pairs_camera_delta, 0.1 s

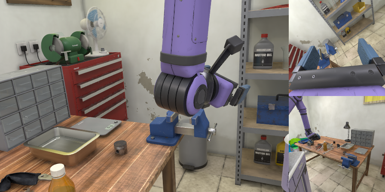R 185 -32 569, 64 -13 76, 71 48 -52, 94. Camera 480, -8 -95 -29

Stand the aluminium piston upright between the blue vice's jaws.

position x=-7 y=+4 z=+8 rotation rx=+4.2 ry=+4.4 rz=+3.3
